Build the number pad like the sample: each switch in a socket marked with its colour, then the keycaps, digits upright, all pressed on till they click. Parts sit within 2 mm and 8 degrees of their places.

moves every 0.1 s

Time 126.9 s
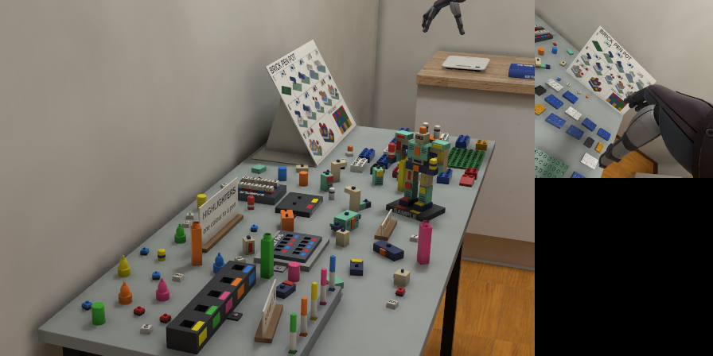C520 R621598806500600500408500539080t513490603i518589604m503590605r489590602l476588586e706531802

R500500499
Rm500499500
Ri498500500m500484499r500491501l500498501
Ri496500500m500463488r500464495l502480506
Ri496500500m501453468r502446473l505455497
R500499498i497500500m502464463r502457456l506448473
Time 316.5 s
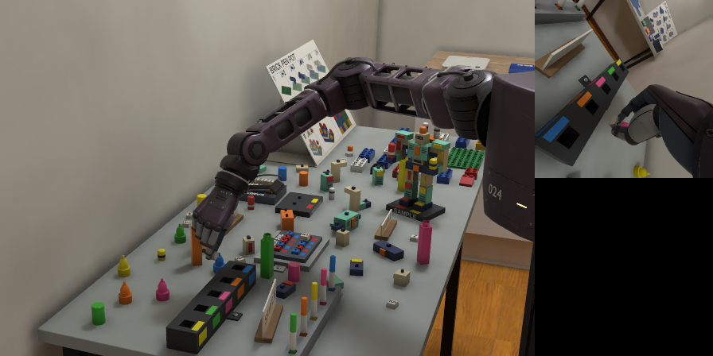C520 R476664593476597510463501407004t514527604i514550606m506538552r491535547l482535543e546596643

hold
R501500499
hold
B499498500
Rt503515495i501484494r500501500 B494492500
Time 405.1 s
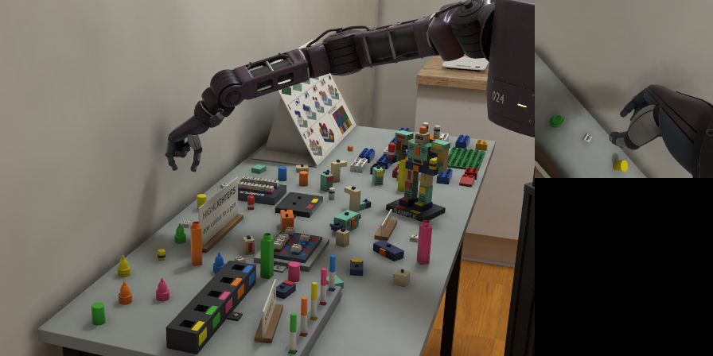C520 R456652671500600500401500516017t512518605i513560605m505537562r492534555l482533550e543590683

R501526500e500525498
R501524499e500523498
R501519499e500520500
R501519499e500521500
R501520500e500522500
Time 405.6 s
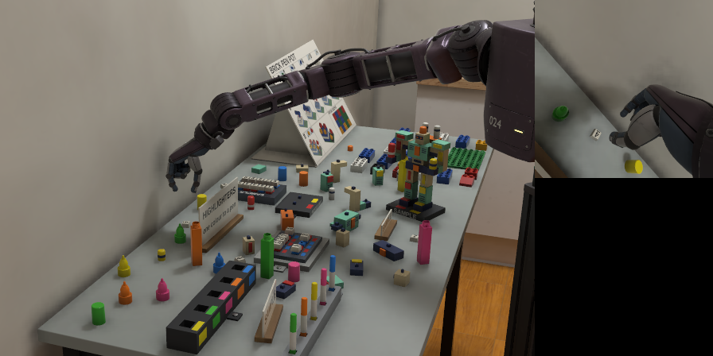C520 R456664671500600500401500516017t512518605i513560605m505537562r492534555l482533550e543602682

R501520499e500522500
R501516499e501520502
R501509499e502512502
Re499505500
hold
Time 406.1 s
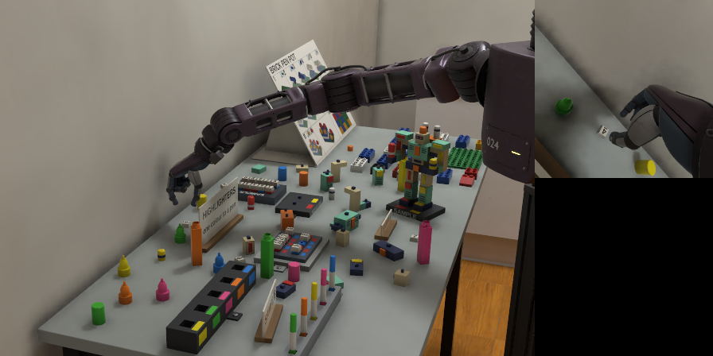C520 R456671671500600500401500516017t512518605i513560605m505537562r492534555l482533550e543610683

hold
hold
hold
R502505500
R503510500
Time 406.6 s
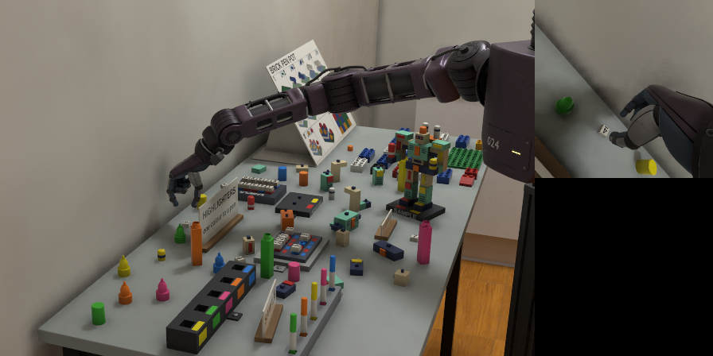C520 R456672671500600500401500516017t512518605i513560605m505537562r492534555l482533550e543610682

R502511500500499500500
R502509499
R502506499
hold
R501499500
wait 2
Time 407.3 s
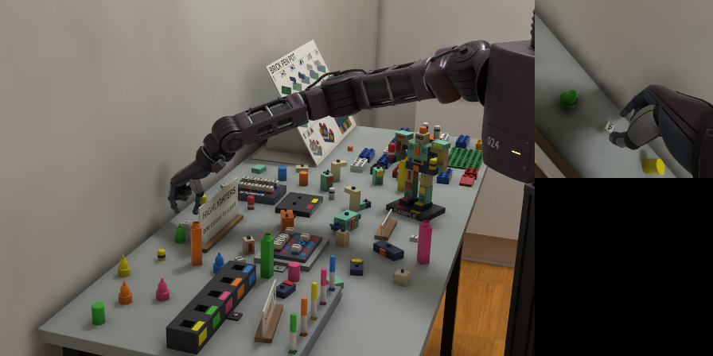C520 R457676671500600500401500515017t512518605i513560605m505537562r492534555l482533550e543612682

hold
R501510499
R500520499
R500519498500499500500
R501511499
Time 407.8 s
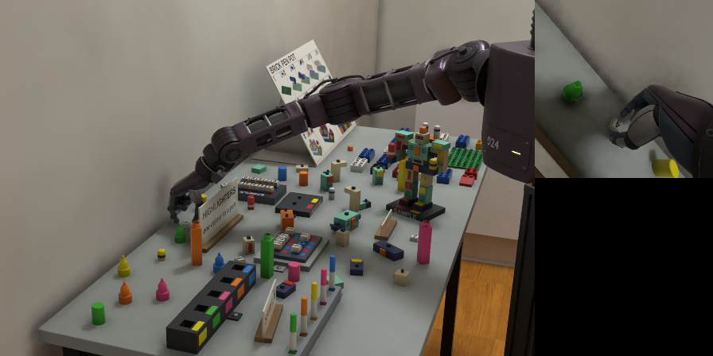C520 R456683671500600500401500515017t512518605i513560605m505537562r492534555l482533550e542615679

R502504499
hold
R501500499
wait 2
Rt501505500i500495500
hold
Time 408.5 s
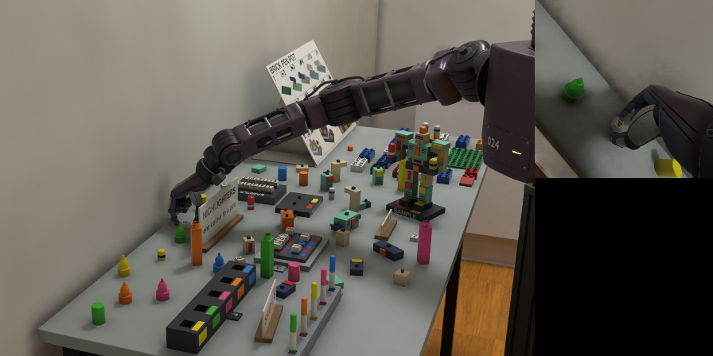C520 R456683671500600500401500515017t512518605i513559605m505537562r492534555l482533550e542616678

Rt500505500i500495500
Rt500505500i500494500
hold
Rt500504500i501494500
Rt500505500i501493500
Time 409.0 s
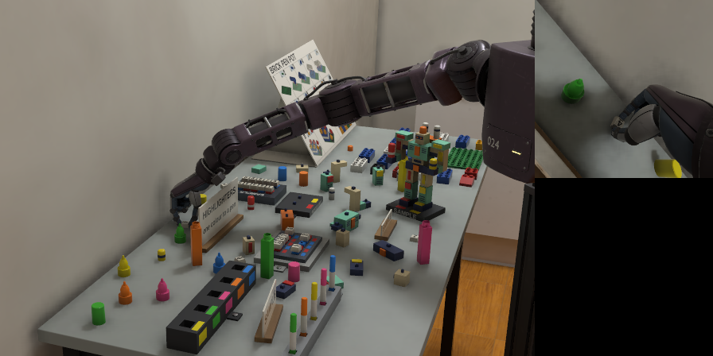C520 R456683671500600500401500515007t513526605i513554606m505537562r492534555l482533550e542616678

Rt500501500i501496499
Rt500506498i501491497m500500499r500500499l500500499
Rt501512496i502486495m500500497r500500497l500500498
R501500499t502516494i503485494l501500498
R501496499m500500497l501500498
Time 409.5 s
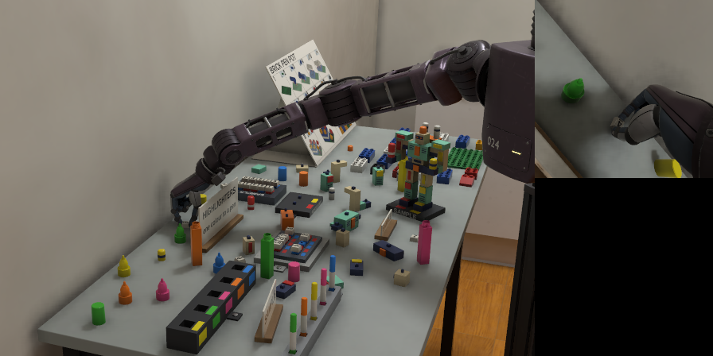C520 R456683671500600500401500515004t513527604i514551606m505537560r492534553l482533548e542616678

R502491499500499500500t502516494i502485494m500500497r500500498l501501498
R507480497500491500500t502516495r500500498
R513468494500482500500m500500497r500500498l500500498
R519457492500474500500
R522451490500470500500m500500498r500500498l500500498
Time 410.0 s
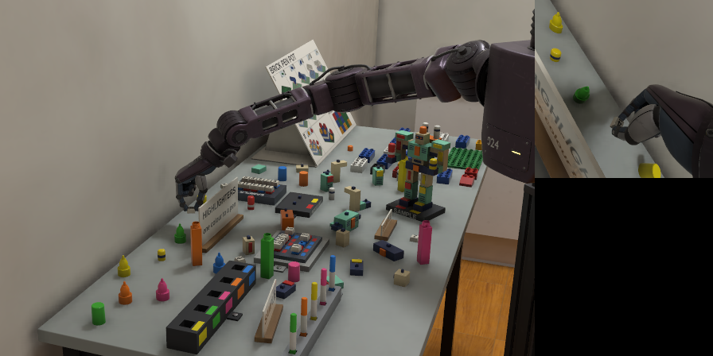C520 R460673669500600500400500497004t513527604i513550605m505537556r492534551l483533546e547609687

R523450488500467500500m500500498r500500498
R524454487500465499500
R525469487499463499500
R526483487499461500500m500501498r499501499l500501499
R526494487499461500500
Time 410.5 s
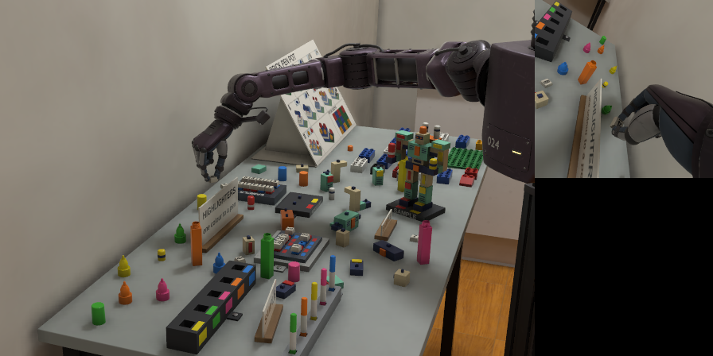C520 R473652663500600501425500434004t513527604i513550605m505537554r492534548l482534544e553600696

R526500487500461500500
R526507486500461499500
R526514486500461499500r500501499l500501499
R525520486500462499500e491510489
R526524486500461500500
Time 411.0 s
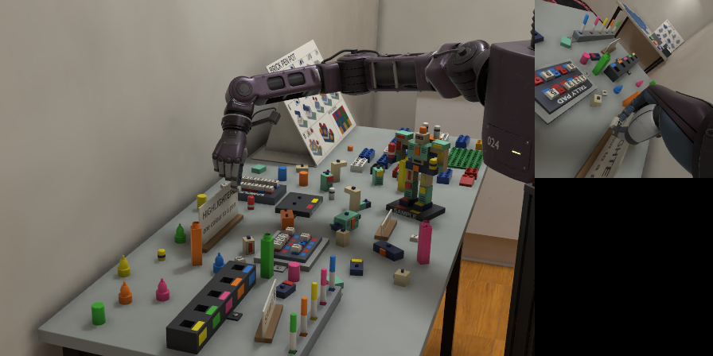C520 R486658656500600501485501401004t513527604i513550605m505538553r491536547l482535543e551604693

R526525487500461500500
R525525488500463499500e490511485
R521522489500470499500e490506487
R515517492500478500500e491501490
R509509495500488500500e494499494
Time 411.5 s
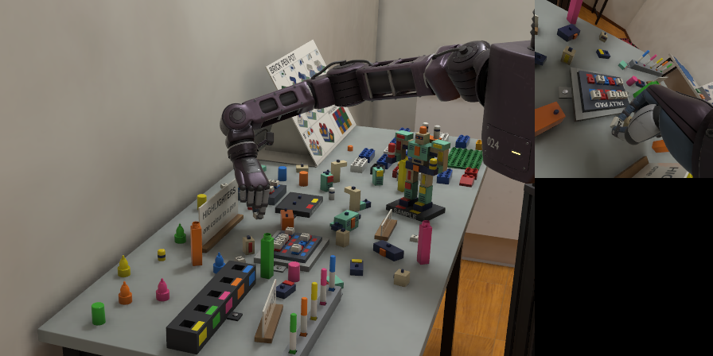C520 R497669651500600500539500408004t513527604i513550605m505538553r491536547l482535543e546608687

R504502498500496500500
hold
hold
hold
R500495500e500496499
R501488500e500489499
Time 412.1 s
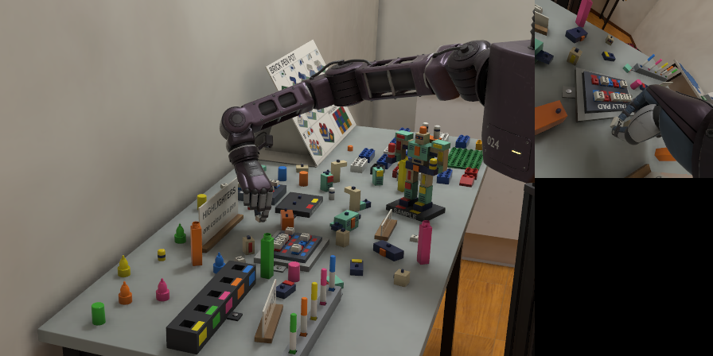C520 R498670650500600500546500411004t513527604i513550605m505538553r491536547l482535543e545607687

R501480499e500481500
R501474499e500477501
R501472500e500477501
R501474500e500477500
R501476499e500477500
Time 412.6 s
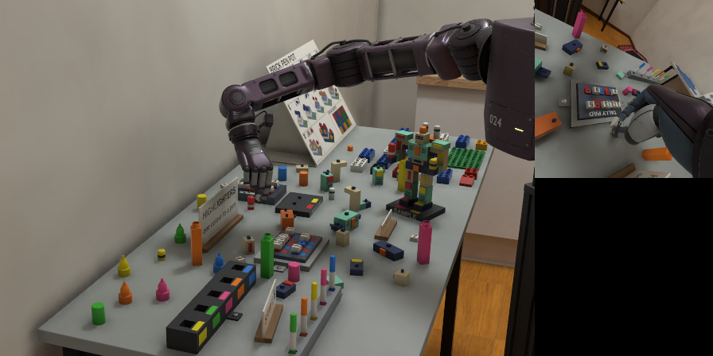C520 R498657651500600500546500411004t513527604i513550605m505538553r491536547l482535543e546595687

R501477499e499478500
R501480499e499480499
R501483499e499481498
R501489499e499486497
Re500494499
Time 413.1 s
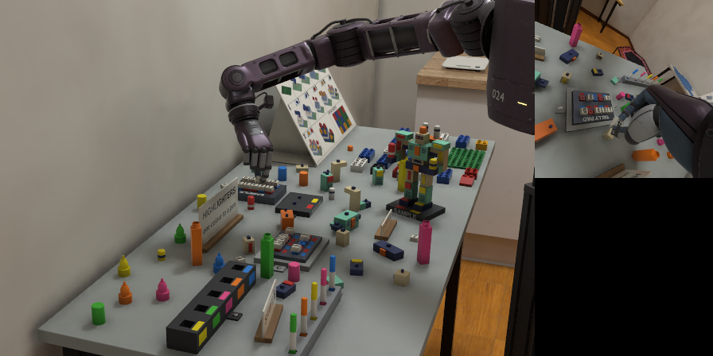C520 R498648650500600500546500411004t513527604i513550605m505538553r491536547l482535543e545585687

hold
hold
hold
Rt503516494i502486495
R503502498500496500500
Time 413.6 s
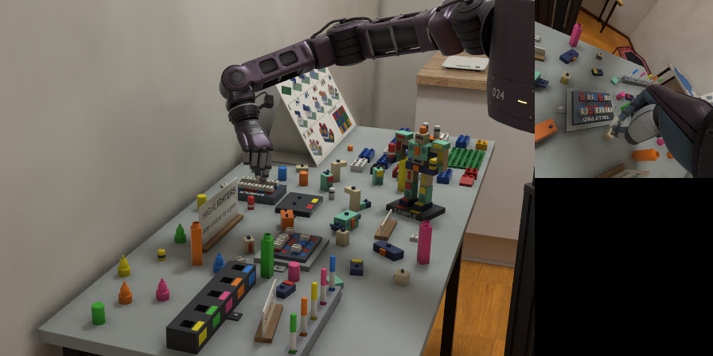C520 R498648650500600500546500411004t513527604i513551605m505538553r491536547l482535543e545585687

R508510495500488500500e494498493
R514520492500480500500e489497488
R518527489500473500500e487500483
R521534488501469500500e486506478
R522538487501468500500e487511475
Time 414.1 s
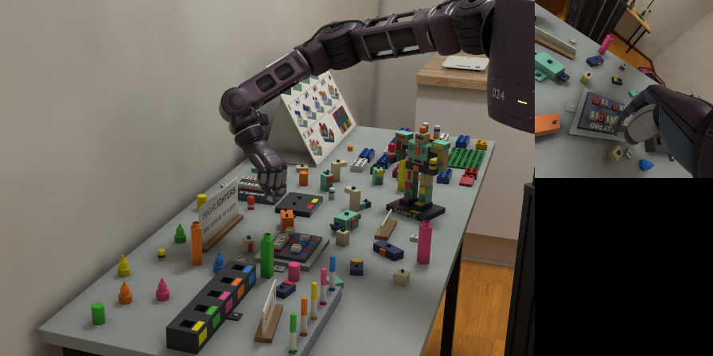C520 R505659646500600500576500434004t515528604i513551606m505538553r491536547l482535543e540585680

R520536489500471500500e489512476
R515529491500478500500e491510479
R510519495500486500500t500515495i503484494e495506486
R505508497500493500500
hold
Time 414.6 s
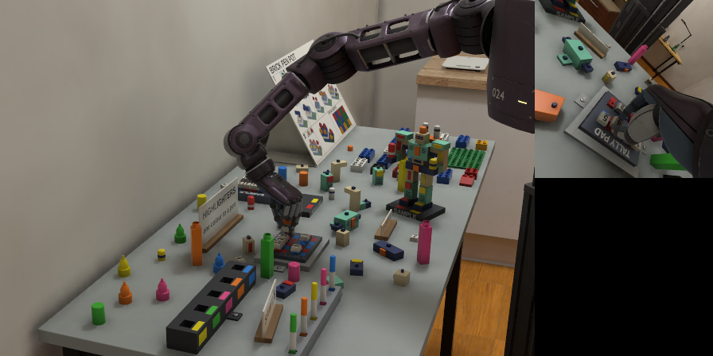C520 R512673643500600500594500465004t514528604i513551606m505538553r491536547l482535543e536590671

hold
R502502500500499501500
R502505500500497501500
R502506500e497500494
R501505499
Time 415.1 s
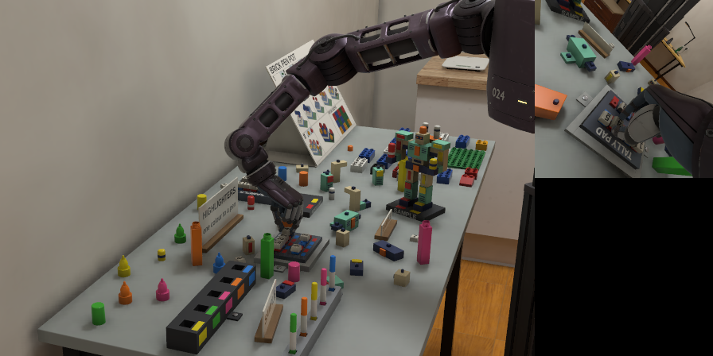C520 R512675643500600500595500468004t514528604i514551606m505538553r491536547l482535543e536590669

R500503498
R501502499
R501501500
hold
hold
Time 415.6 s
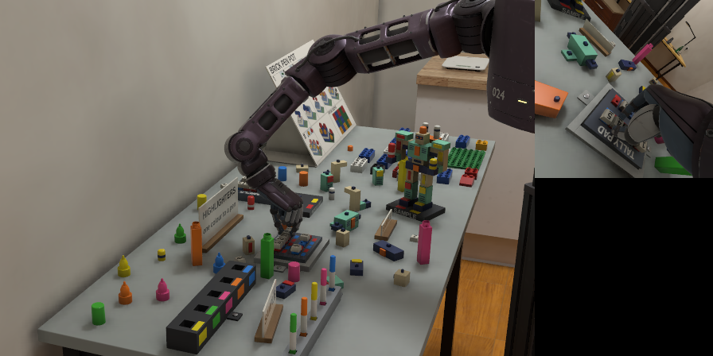C520 R512676643500600500595500467004t514528604i514551606m505538553r491536547l482535543e536591668

Rt501512496i502488496
Rt500504499i500496499
Rt500499500i500501500
Rt500497500i499503500
Rt500495500i500505500
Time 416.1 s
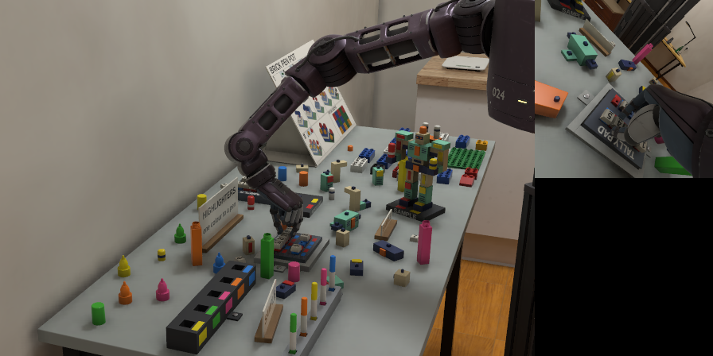C520 R512676643500600500595500468007t513526605i513553606m505538553r491536547l482535543e536591668

Rt500492500i500508500m500499504r500500503l500499503
Rt500494500i500506500m500500505r500499503
Rt499497500m500500505r500498506l501498505
Ri499500500m500500505r500500503l500500503
Rm500499504r500500503
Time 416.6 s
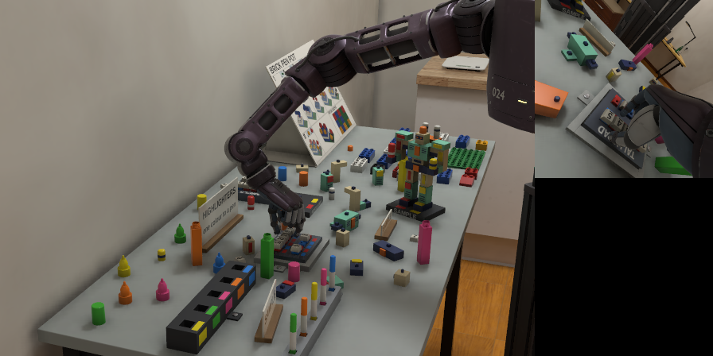C520 R512676643500600500595500467017t513519604i513560606m505537558r492534552l482534547e536591668

R501498499m500500502r500500502l500500501
R501492500m500500502l500500501
R500486501501501502500r500500502
R494489503503502508500l500500501
R489495505504503513500r500500501
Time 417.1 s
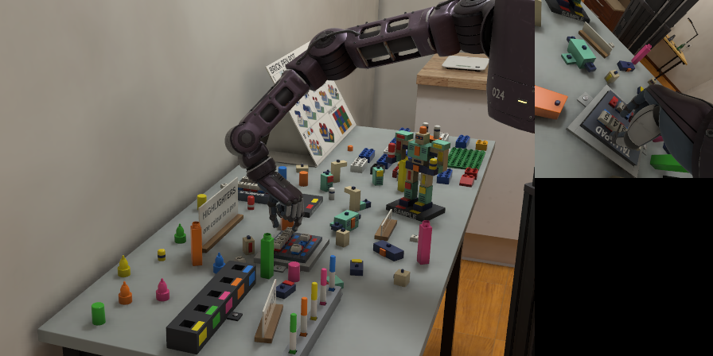C520 R511673643497600501594503467017t513519605i512560606m505537562r492534555l481534549e536587672

R491499504503502509500
R496500501502501504500
R500502499l501499500
R501503499500500500500
R501506499
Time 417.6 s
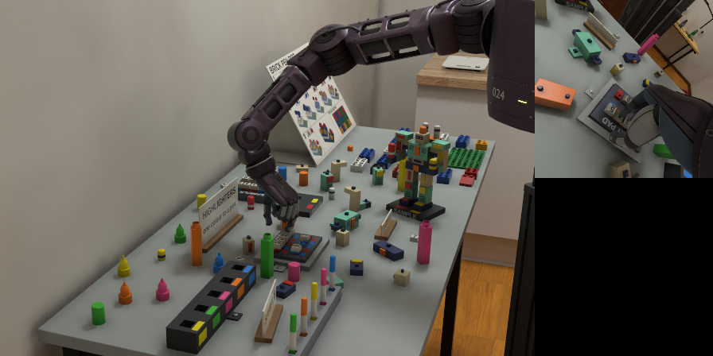C520 R508673645487599505592514465017t513519605i512560606m505537562r492534555l482533549e536586673

R501510499i500500499l500500501
R500514500
R499517501
Ri499504502
R496514501i499506503
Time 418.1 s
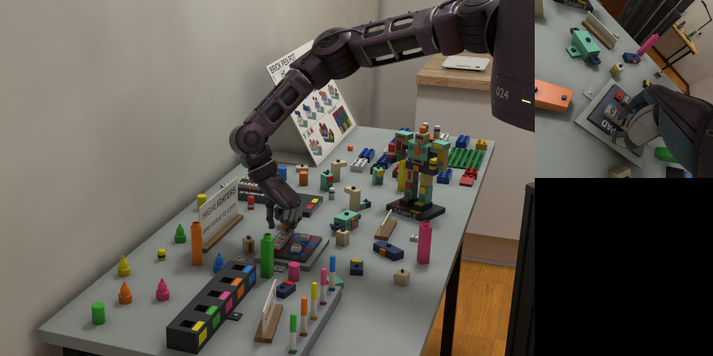C520 R509674644488599505593513465014t513519605i513554602m505537562r492534555l482533550e536588672

Ri499508504
Ri499510504
R496512502i498511504
R499503501i498512504e500495504
R501493498500500501500i498513504
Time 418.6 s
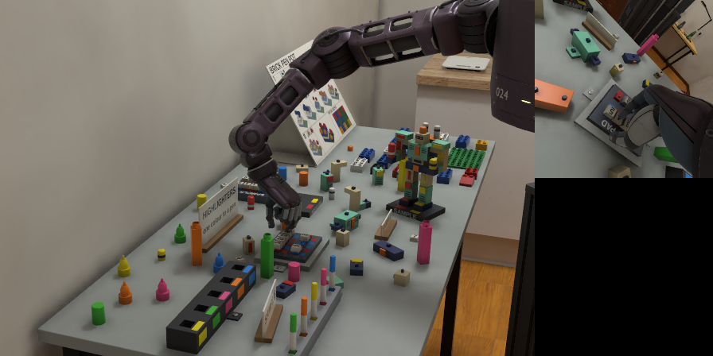C520 R509674644487599505593513465015t513519605i513556605m505537562r492534555l482533550e536587672

R500488486498502494500i498513503
R497484473495506488500i499507501e490502478
R493482462495516491500i501495499e489498478
R489481460498525497500i501492498e494493490
R488484468500532500500i501493498
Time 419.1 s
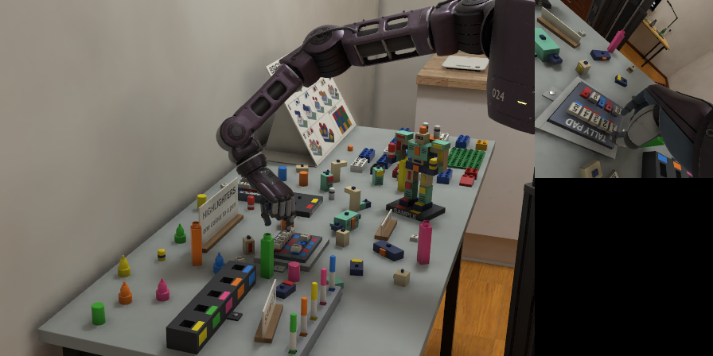C520 R506666630500600501584501445018t513519604i512562606m505537562r492534555l482533550e533585666

R489486478499535500500
R489488486499537500500
R489490490499537501500
R489492492500537501500
R490494495500537500500
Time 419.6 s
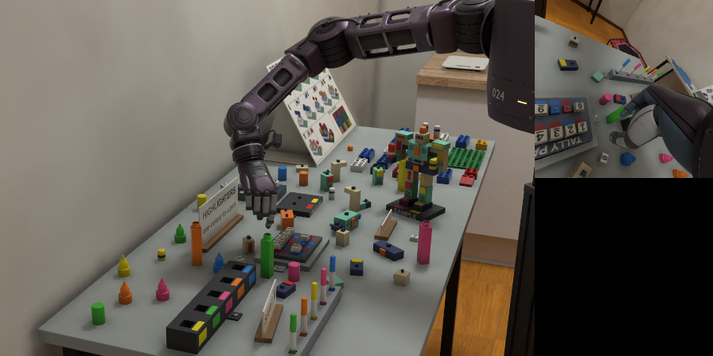C520 R500661623499600501533501406017t512519604i513560605m505537562r492534555l482533550e536582675

R490500498499537500500e506492514
R491507499499536501500
R490513501500537501500
R491517501500536500500
R491518500499537500500
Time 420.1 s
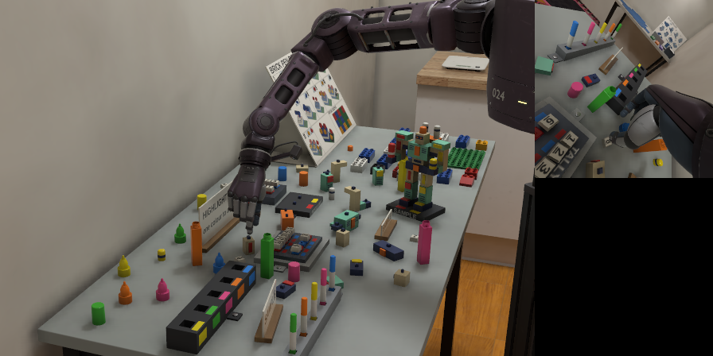C520 R494665623500600501467501406017t512519604i513560605m505537562r492534555l482533550e538579679

R492517500499535500500
R492512502499528501500e483481472
R493508503500521501500e491494483
R495509505501518500500e496503491
R496510504500516500500e497506492
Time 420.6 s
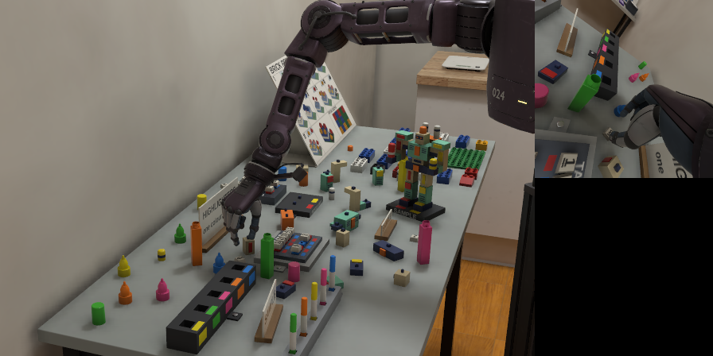C520 R490671623500600499429499429017t512519604i513560605m505537562r492534555l482533550e532573668

R497508503499512501500e499506496
Re500504499
R501500499500502500500
hold
hold
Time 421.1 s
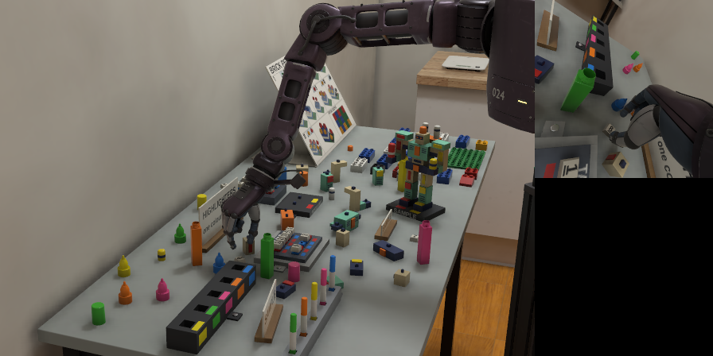C520 R489674625499600499420499440017t512519604i513560605m505537562r492534555l482533550e531574667

hold
R500484500498495498500
R500469500495490495500
R500462500494487493500
R501463500494487493500
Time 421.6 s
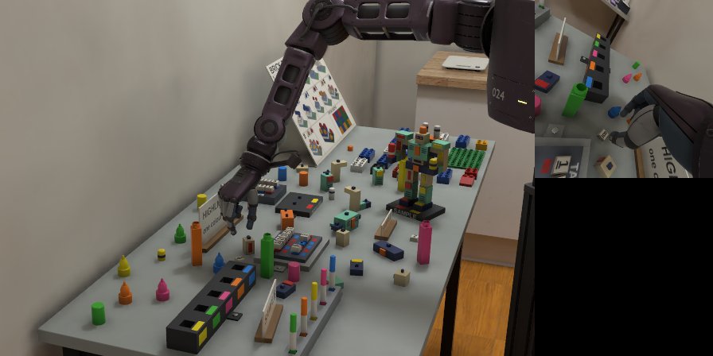C520 R489664625506600494427500431017t512519604i513560605m505537562r492534555l482533550e533569672

R500462500494488494500
R500463500494488494500
R500463500494488493500
R500465499495489493500
R501478499497493495500
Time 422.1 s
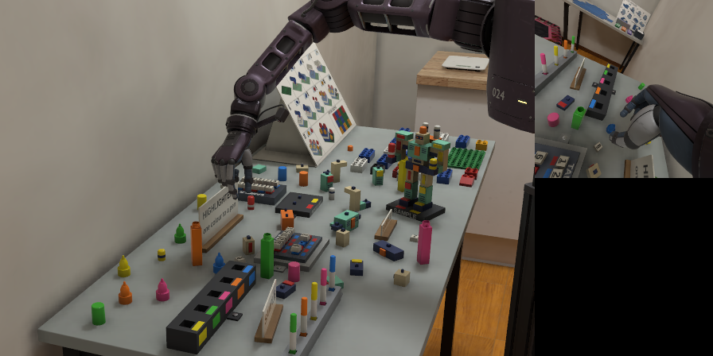C520 R489645625519597486444499417017t512519604i513560605m505537562r492534555l482533550e537564679

R501491499499497498500
hold
hold
R501504500504509504500
R501507500507517507500e503487503
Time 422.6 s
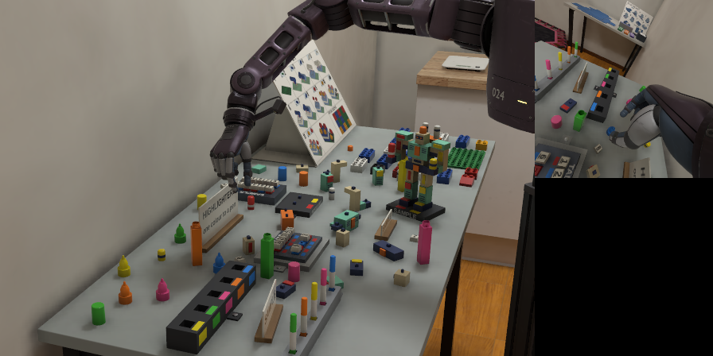C520 R489643625521597486445500417017t512519604i513560605m505537562r492534555l482533550e537562679

R502505500506516507500e502490502
R502503499504512505500e502495502
R501503499504510504500
R501503499503509503500
R502503498503509503500
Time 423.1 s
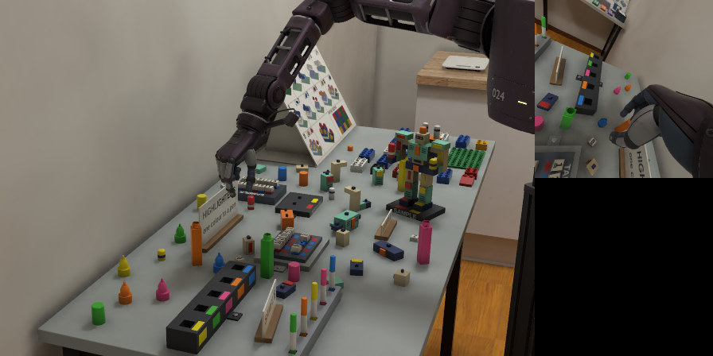C520 R488646625508599492425501434017t512519604i513560605m505537562r492534555l482533550e538559680

R502505498505512504500
R500505498507516505500
R498510500506514505500
R499518500503507503500e501522500
R500529499
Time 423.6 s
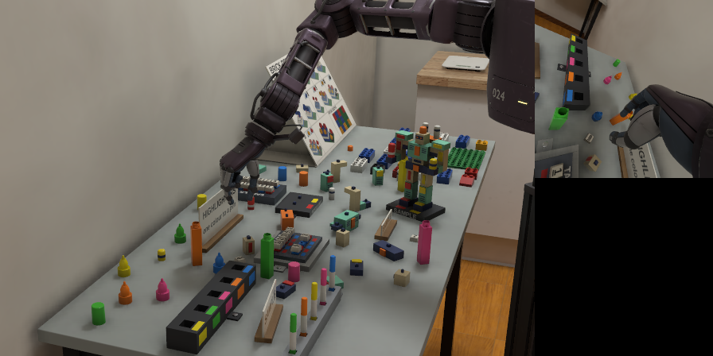C520 R488650625501600500413501450017t512519604i513560605m505537562r492534555l482533550e539569682

R500536500500501501500
R500539500
R501540500
R501535499
R501527499
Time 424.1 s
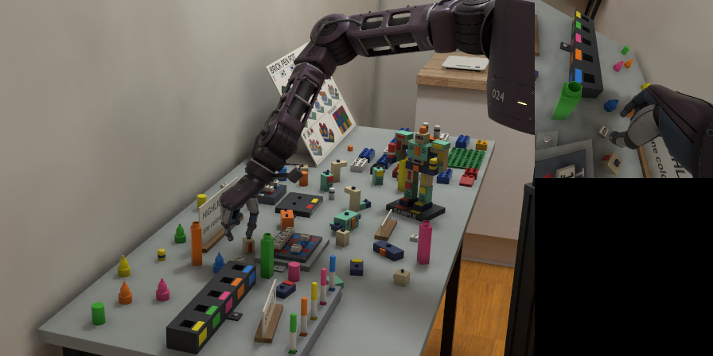C520 R488670625500600500413500451017t512519604i513560605m505537562r492534555l482533550e537583677

R501516499
R501507500
hold
hold
R501501500
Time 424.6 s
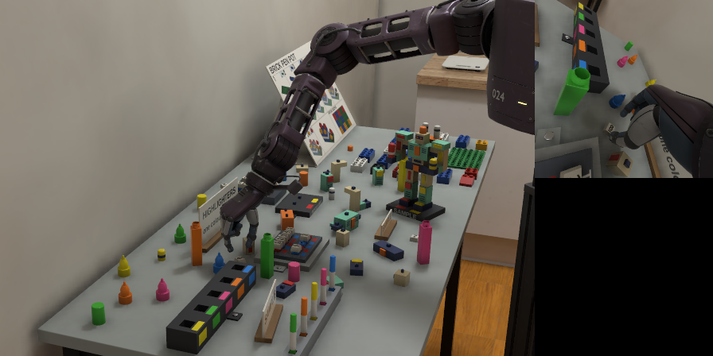C520 R488676625500600500413500451017t512519604i513560605m505537562r492534555l482533550e538586676

R501510500501499500500
R502518501
R501517501500499500500
R501511500
hold
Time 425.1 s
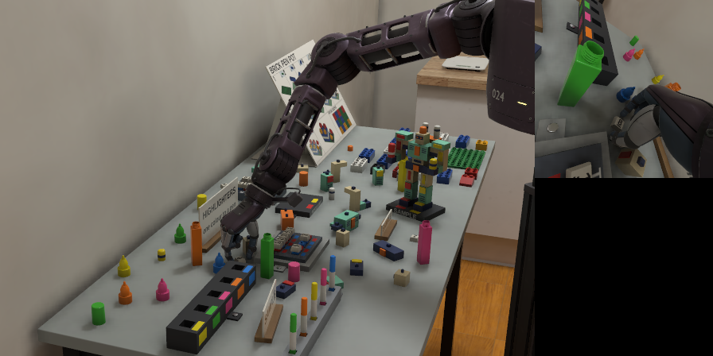C520 R488683625500600500414500450017t512519604i513559605m505537562r492534555l482533550e538591673

hold
hold
Rt500504500i500495500
hold
Rt500504500i500495500
Rt500505500i500495500
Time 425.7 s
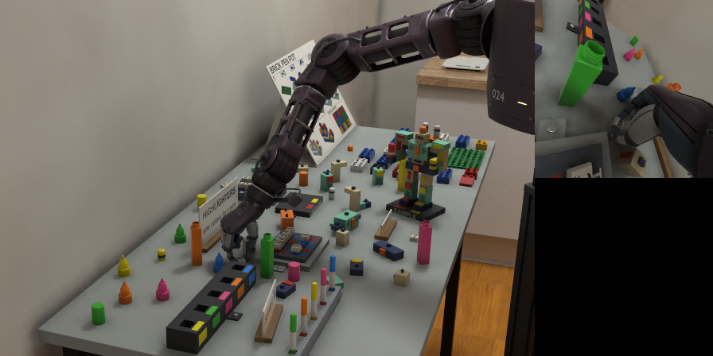C520 R488683625500600500413500450010t513523605i513554605m505537562r492534555l482533550e538591673

Ri500495500
Rt500504500i500495500
Rt500501500i500498500
Rt500506498i501493498l500500499
Rt501512496i502488495m500500497r500500497l500500498
Rt502516495i503485494l501500498
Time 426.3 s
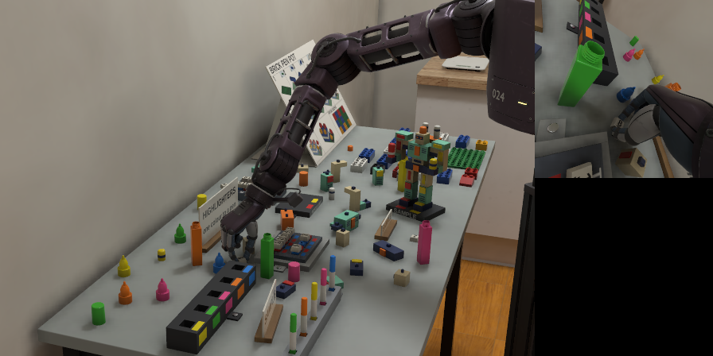C520 R488683625500600500413500450005t513526604i513550605m505537561r492534555l482533549e538591673

R501498500i502487495l501500498
R501494499i502487495m500500497r500500498l501501498
R503487499500501500500r500500498
R506478500500504500500m500500497r500500498l500500498e501484510
R515475504500511500500e506485517
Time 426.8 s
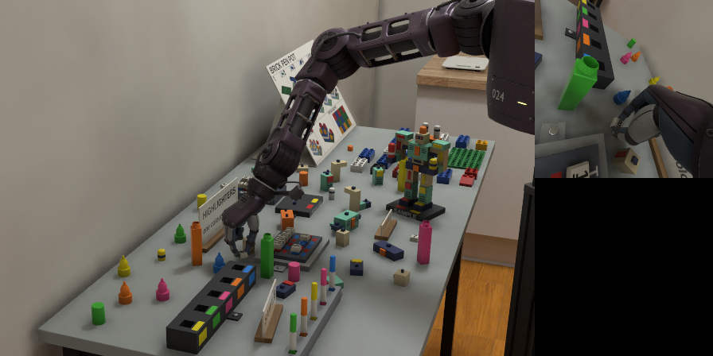C520 R489679625500600500413500451004t513526604i513550605m506537557r492534551l482534547e538587676

R528476508500521500500m500500498r500500498l500500498e513491523
R538482511500529500500
R542488512500533500500m500500498r500501498l500501498
R542495512500534500500
R542500511501533500500
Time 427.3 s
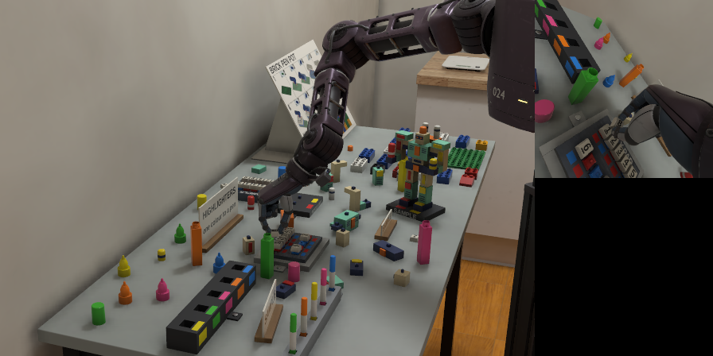C520 R507670631500600500400500500004t513526604i513550605m506537554r492535548l482534544e545587685

R537505511501530500500m500501498r500501499l500501499e501511497
R529509508500523500500
R519509504500515500500
R509505502
hold
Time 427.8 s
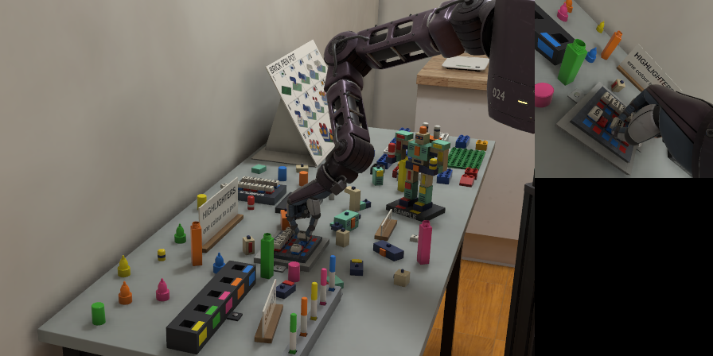C520 R520672635499600500406499535005t513526604i513550605m506538552r492536547l482535543e545592683

hold
R501500499
hold
hold
R501500498
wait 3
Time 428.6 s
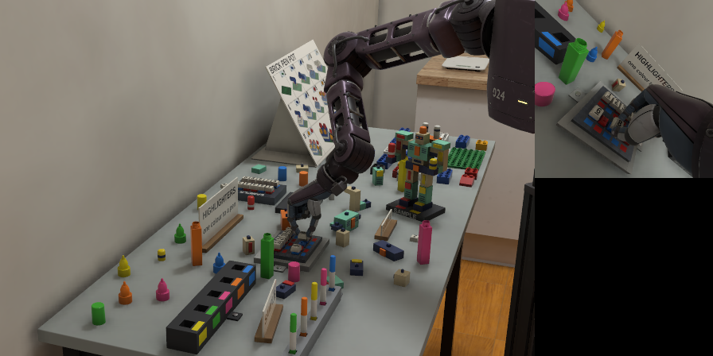C520 R520673635500600500406500535005t513526604i513550605m506538552r492536547l482535543e545592683

R500500501500501499500
R499501502500502499500
R499503502
R500506500
R500506499
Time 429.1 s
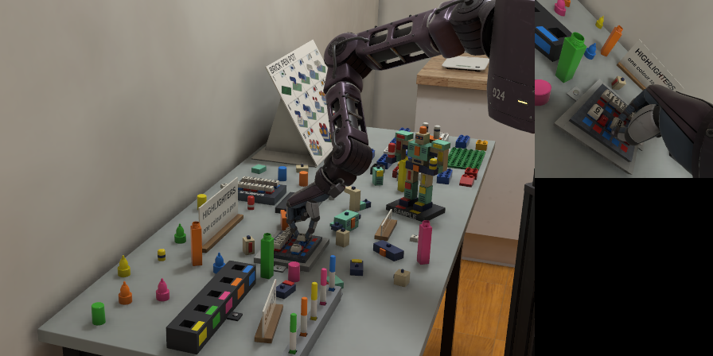C520 R520675636501600500407501536005t513526604i513550605m506538552r492536547l482535543e545592683

R500505499
R500503500
R501502500
hold
hold
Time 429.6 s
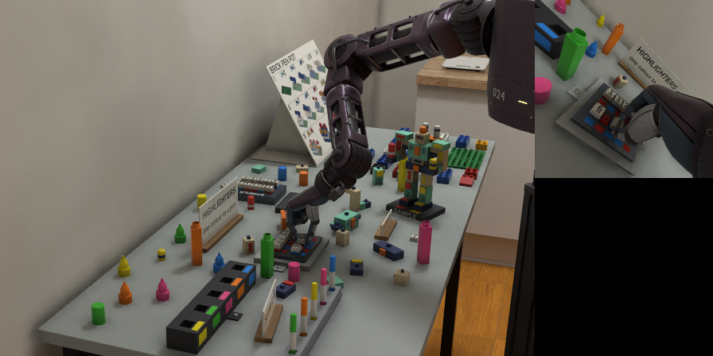C520 R520676636501600500407501536005t513526604i513550605m506538552r492536547l482535543e545593682

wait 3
R500500500
hold
hold
Rt501512496i502490497
Rt500504499i500497499
Rt500499500i500501500
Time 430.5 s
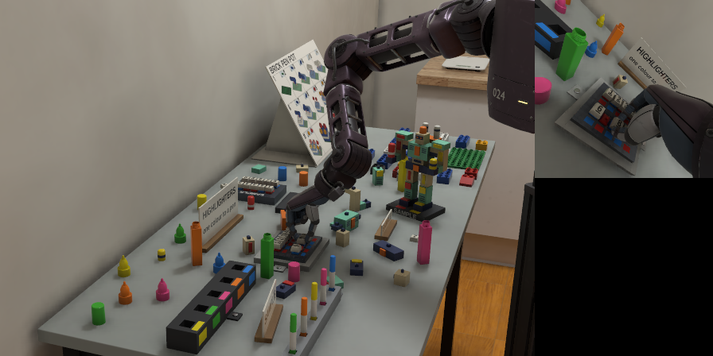C520 R520676636501600500407501536005t513526604i513550605m506538552r492536547l482535543e545593683

Rt500497500i499503500
Rt500495500i500505500
Rt500493500i500508500m500499504r500500501l500498502
Rt500495500m500498506r500498505l500499502
Rt500498500m500500505r500500504l500498505
